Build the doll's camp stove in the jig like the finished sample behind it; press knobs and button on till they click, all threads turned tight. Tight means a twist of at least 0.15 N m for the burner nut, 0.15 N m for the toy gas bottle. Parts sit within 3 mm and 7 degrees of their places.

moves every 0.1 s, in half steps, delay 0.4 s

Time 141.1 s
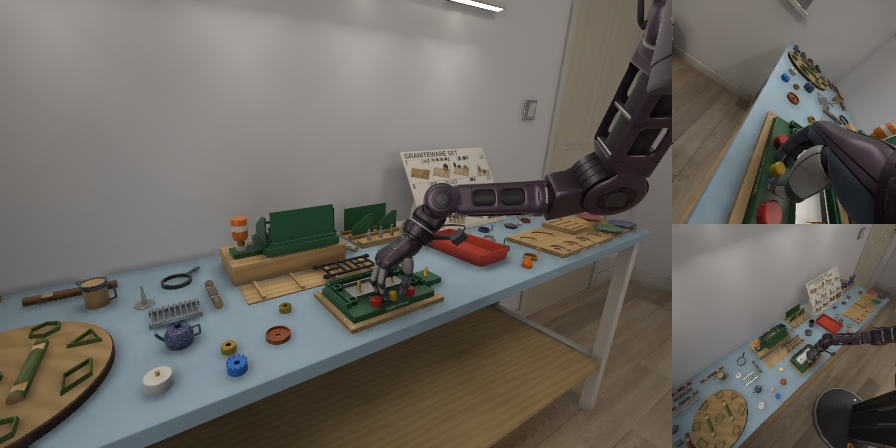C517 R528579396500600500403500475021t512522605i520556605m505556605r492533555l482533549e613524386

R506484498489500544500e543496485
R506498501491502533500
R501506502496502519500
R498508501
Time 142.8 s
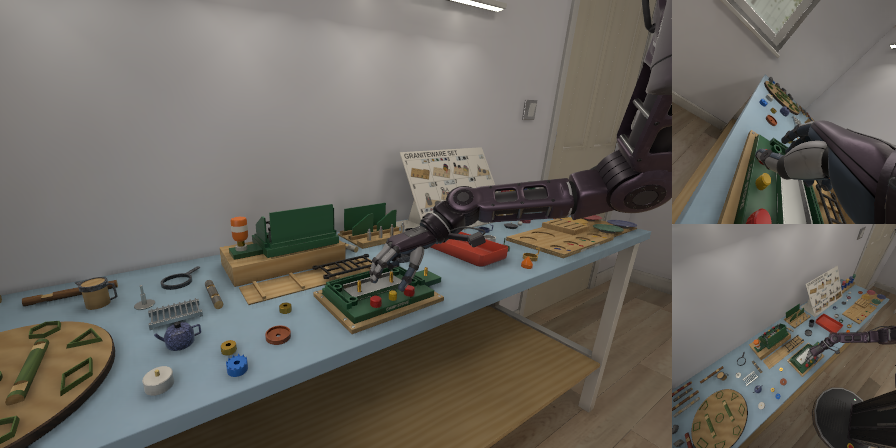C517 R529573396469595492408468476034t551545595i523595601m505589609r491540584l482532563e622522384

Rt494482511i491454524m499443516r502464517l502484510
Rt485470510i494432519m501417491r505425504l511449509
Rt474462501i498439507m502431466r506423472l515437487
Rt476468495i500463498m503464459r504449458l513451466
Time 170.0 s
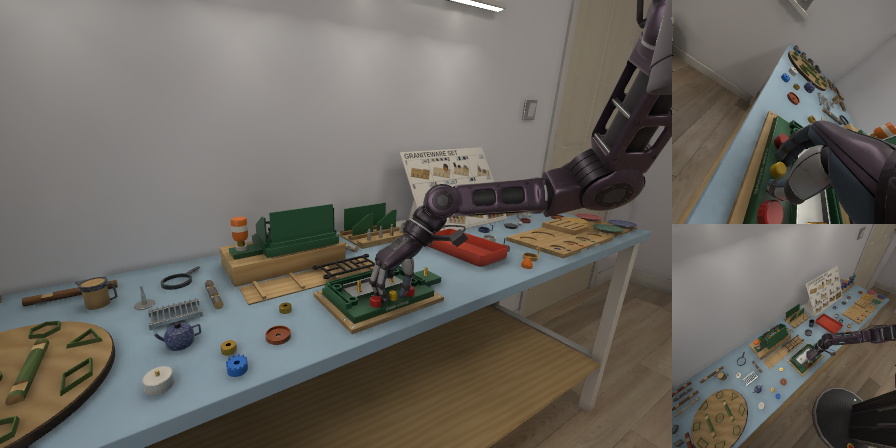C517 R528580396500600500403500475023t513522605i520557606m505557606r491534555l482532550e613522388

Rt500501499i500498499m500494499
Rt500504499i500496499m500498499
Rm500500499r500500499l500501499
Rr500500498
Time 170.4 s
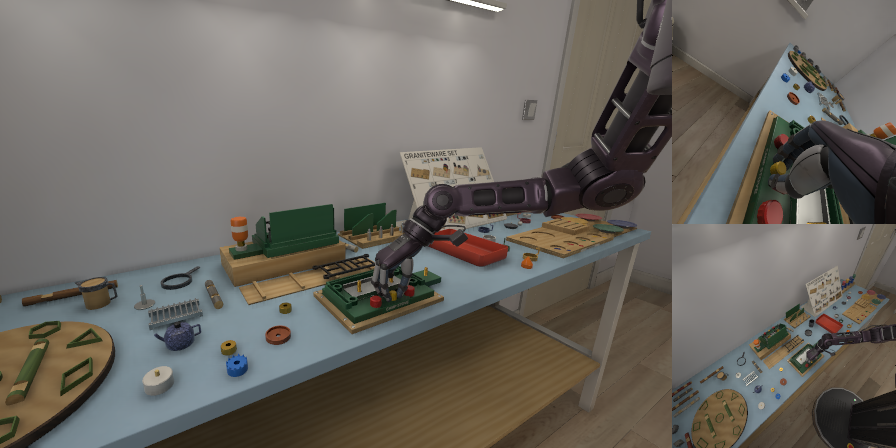C517 R528580396500600500403500475011t513527605i520551606m505551606r491534555l482532550e613522388

R501498497t501505499m500499499l500500498
R501496497
R499494498
R499494498
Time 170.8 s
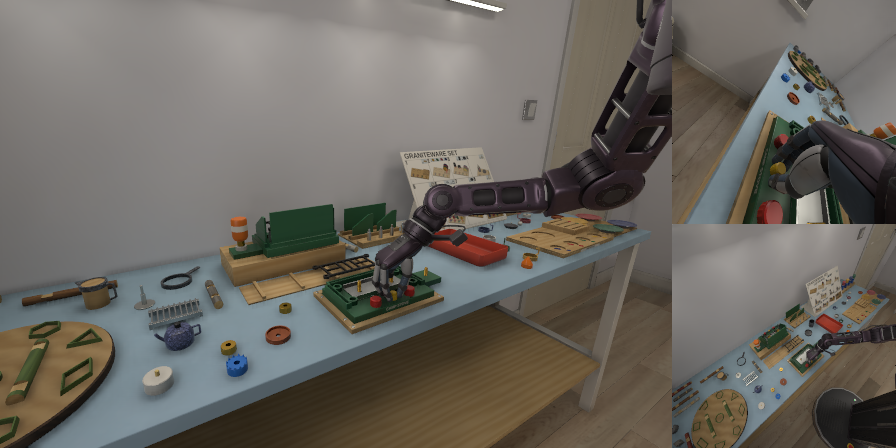C517 R528580396500600500403500475010t512527605i521549606m505550606r491534555l482533550e613522388

hold
hold
R499498498
hold
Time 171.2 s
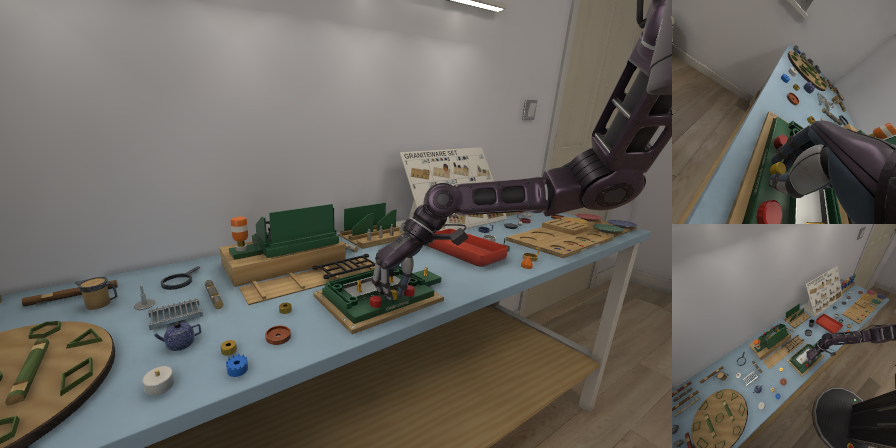C517 R528579396500600500403500475009t512527605i521549606m505550605r491534553l482533548e613522389

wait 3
R499502498
R499504498
R499506498
hold
R499502498
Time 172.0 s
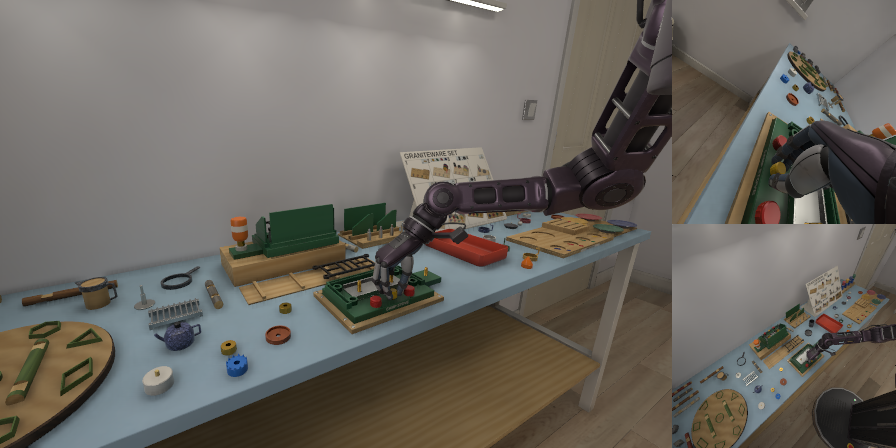C517 R528579396500600500403500475009t512527605i521549606m505550605r491534553l482533548e613522389

hold
hold
Rt501502500i499499500m500499500
Rt500501500i500499500m500499500
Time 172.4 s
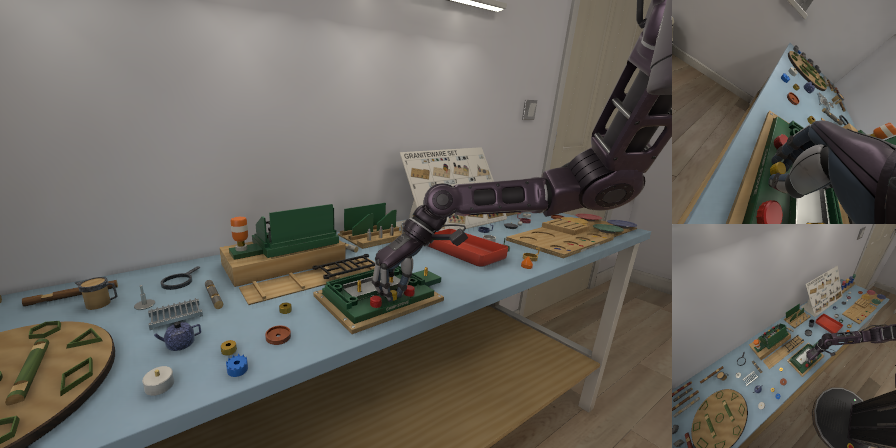C517 R528579395500600500403500475009t512527605i521549606m505550605r491534553l482533548e613522388

Rt500498500i500502500m500502500
Rt500496500i500504500m500505500
Rt500493499i500509499m500508499
Rt500496499i499507499m500505500r500500501l500500501
Rt501499499i500504499r500500502
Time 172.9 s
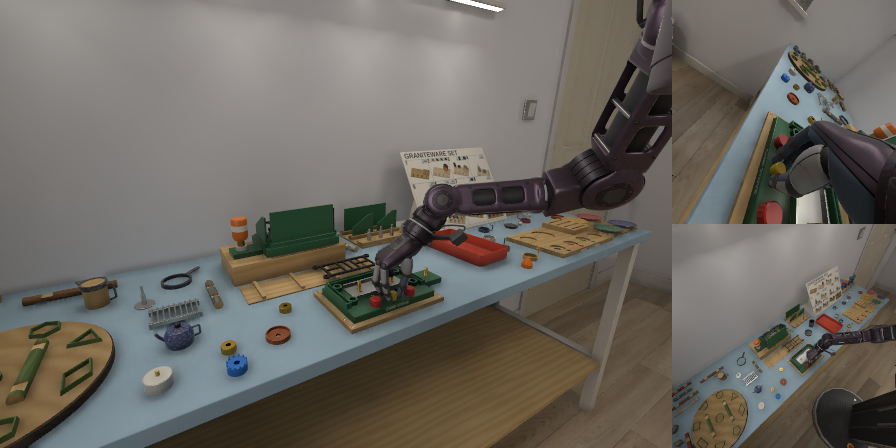C517 R528579395500600500403500475010t512526605i521550607m505550606r491534553l482533548e613522388

hold
R501494497i500499500l500500501
R501480497
R502468499498500508500
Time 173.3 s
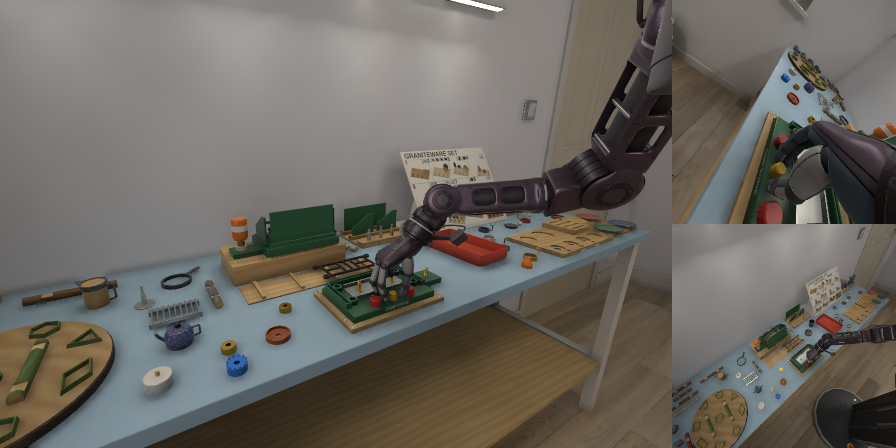C517 R528579395500600500403500475023t512521605i520557606m505557605r491534554l482533549e613522388

R503460501495498521500
R504464499490498536500
R504474502489500544500
R504492502489502541500
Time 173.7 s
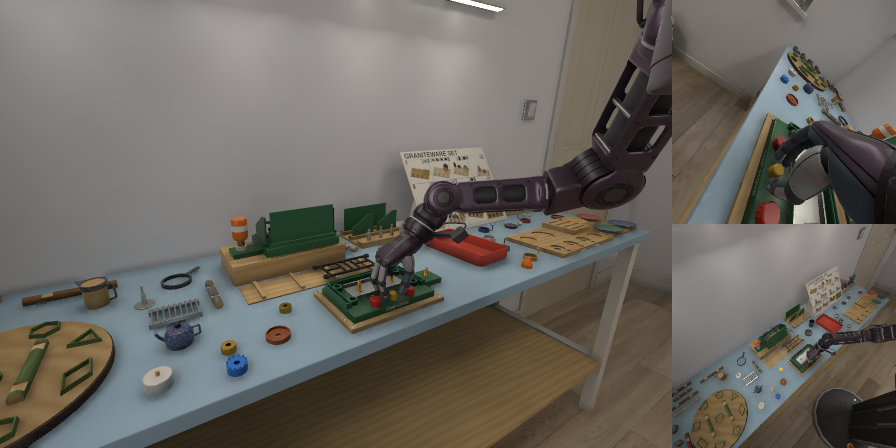C517 R528576395499600500403499475021t513522604i520556605m505557605r491534555l482533550e614521389

R504504502493502529500
R500508500
hold
hold
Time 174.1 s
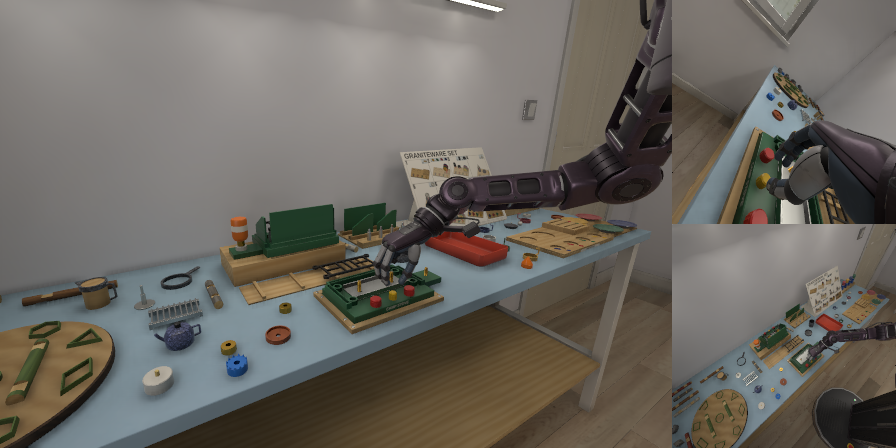C517 R529571396478597494406477475021t513522604i520556605m505557605r491534555l482533550e621520389

hold
hold
Rt503502501i500504500
Rt523512498i501519500m500510503r500499504l501500501
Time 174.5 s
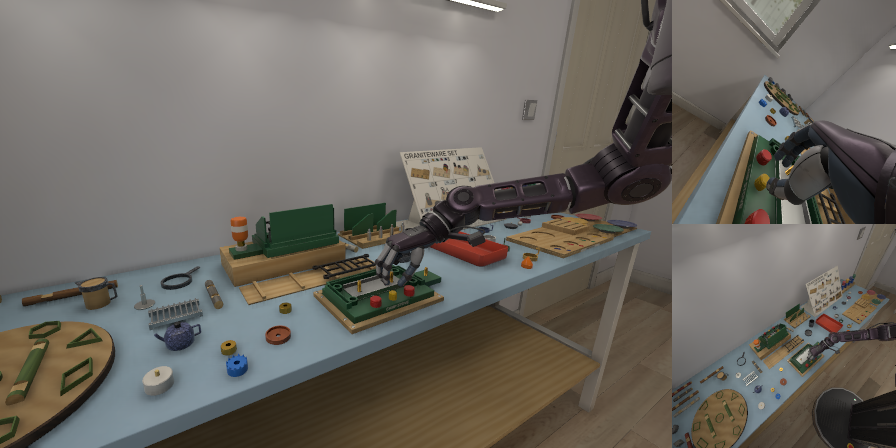C517 R528572396469595492408468476021t513522604i520556605m505557605r491534555l482533550e623520388

Rt539528488i502541493m500535502r499507529l500499511
Rt540543473i502553482m499560489r495543545l494518534
Rt519550464i501542480m498558480r494580528l486554532
Rt497542466i500524483m498536481r495581499l485567513
Ri500511490m499513490r498551481l488554490
Rt493509492i499502498m500502498l496523487
